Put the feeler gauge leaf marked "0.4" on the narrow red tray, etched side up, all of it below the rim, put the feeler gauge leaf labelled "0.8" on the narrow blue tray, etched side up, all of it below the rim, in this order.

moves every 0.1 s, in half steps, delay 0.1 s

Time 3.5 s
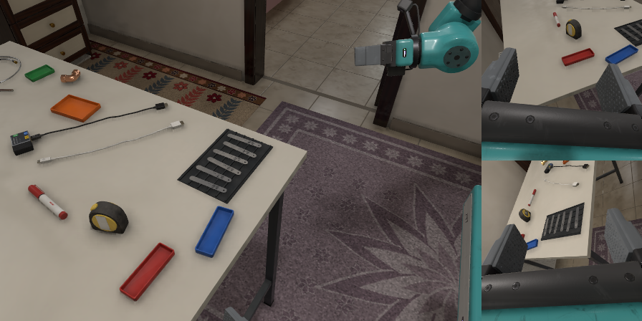C545 R565613446403518517523547585094 L487618293435513575574530560094

hold
R497502500499498498500
R493504498
R485510497496494495500
R475516495492490491493
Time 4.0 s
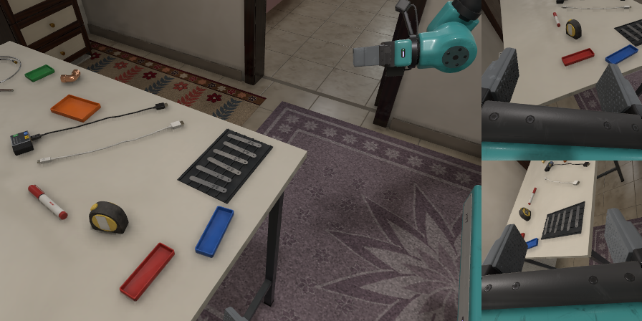C545 R564614446403519515523547585094 L487618293435513575574530560094

R464522491491484486500
R456528487490482482494
R447532487491480476500
R440534485491480474494
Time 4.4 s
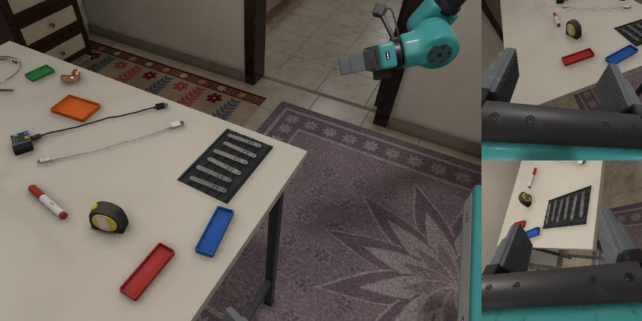C545 R556619444405531502519550584081 L487618293435513575574530560094

R436536483494484471500
R432538481499486470494
R431538479503490469500
R430540478506494466494
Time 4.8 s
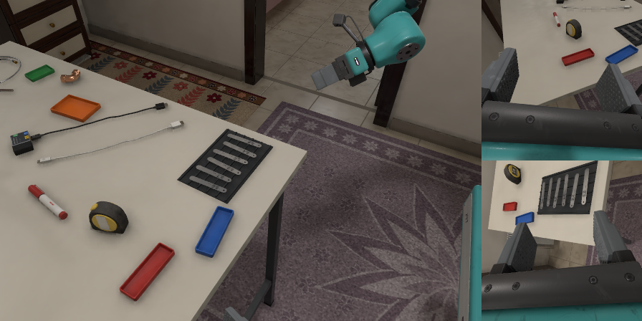C545 R541627441414551491519549585069 L487618293435513575574530560094

R435536478508498470500
R445532484509502477500
R454528486510502481500
R450532484513506481493
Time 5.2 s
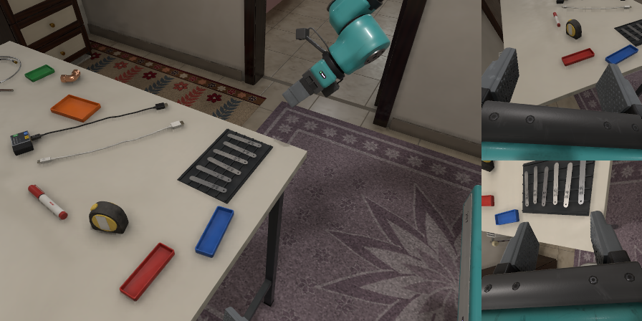C545 R527635437427568495528537588063 L487618293435513575574530560094

R441536482517510480500
R438542481522512482494
R441542482524514485500
R445538484525516492500
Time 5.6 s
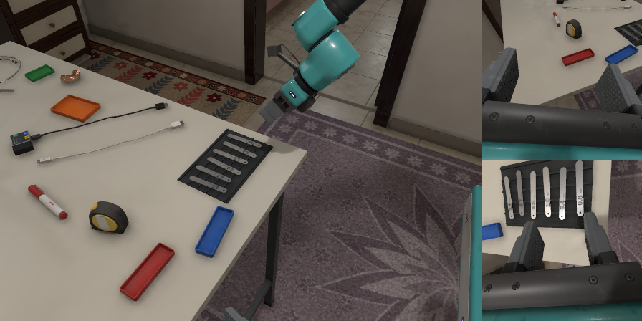C545 R515643433436576509538522590050 L487618293435513575574530560094

R449542485525516495500
R452546486524516498500
R465544490521516501500
R478536492517512502500
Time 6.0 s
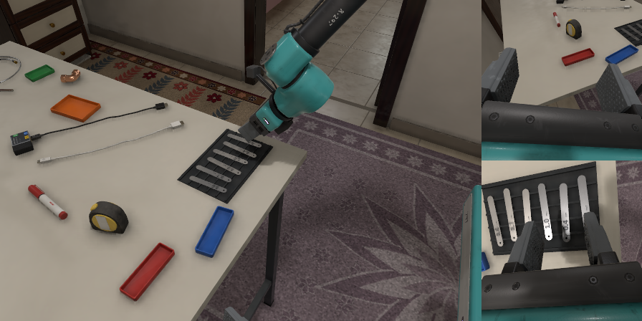C545 R504651430440574529549506587050 L487618293435513575574530560094

R489528496511508501500
R497518497506506501500
R500508500
hold
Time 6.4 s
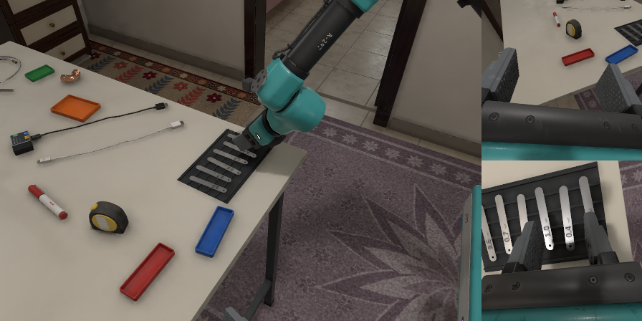C545 R502656429441571538554500584050 L487618293435513575574530560094

hold
R500502500500500500471
R500508503
R498516504
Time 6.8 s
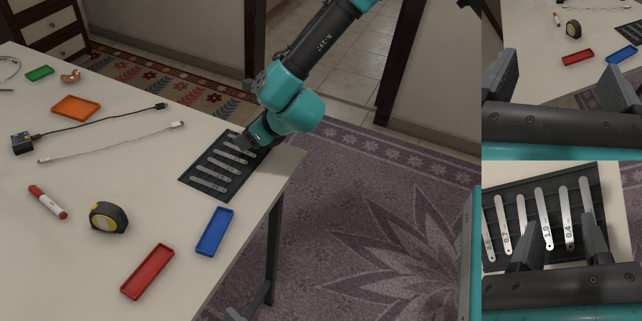C545 R502657430441571538554500584036 L487618293435513575574530560094

R498524507
R496528508
R497528505
R498524501
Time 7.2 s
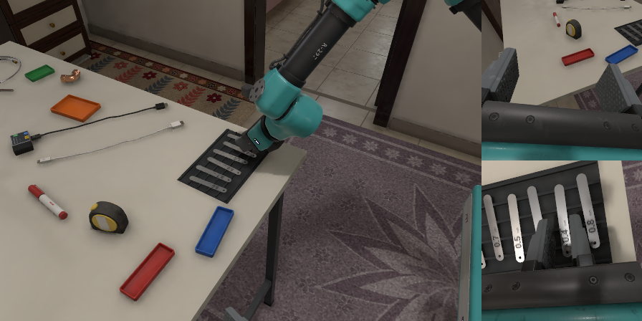C545 R501662431441571538555501584021 L487618293435513575574530560094

R500518500
R500514500
R500512500
hold
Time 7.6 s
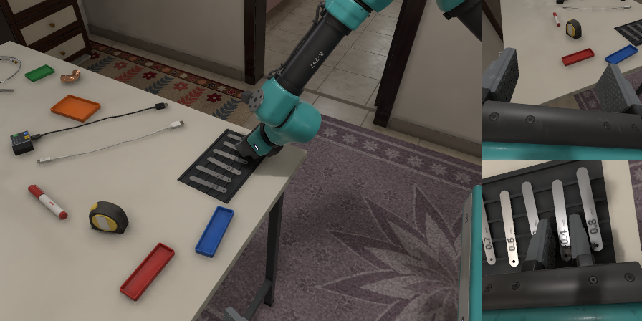C545 R501666431441571538555501584021 L487618293435513575574530560094

R500502500
hold
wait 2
R500500500502500499479
hold
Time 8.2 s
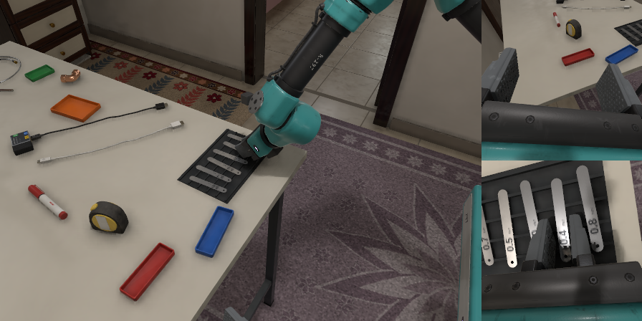C545 R501666431441571538555500584018 L487618293435513575574530560094

hold
hold
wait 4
R500490500500500503500
R497480497500498503500
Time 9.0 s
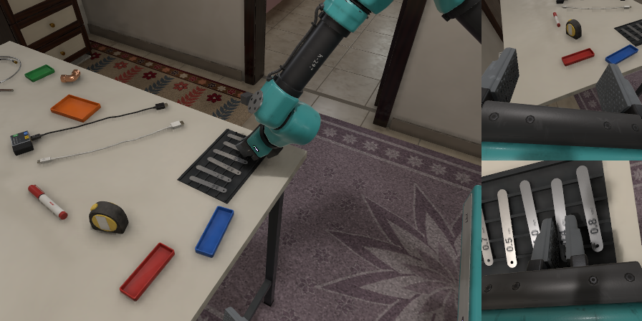C545 R501667431441571538555500584012 L487618293435513575574530560094

R494468489498492504500
R489460481497484505500
R483456470494476505500
R475458461494470505500
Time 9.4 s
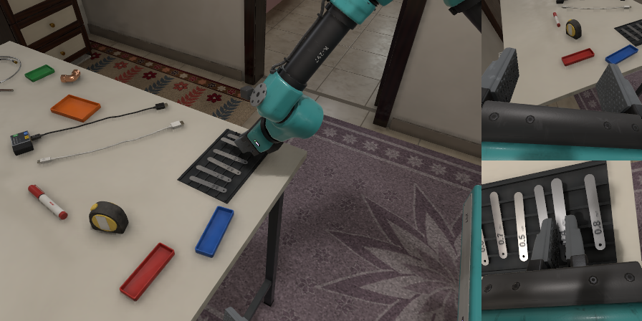C545 R500660429437570534549502587012 L487618293435513575574530560094

R470464452493466504500
R467468444493464504500
R466474443493464504500
R466478440494466502500
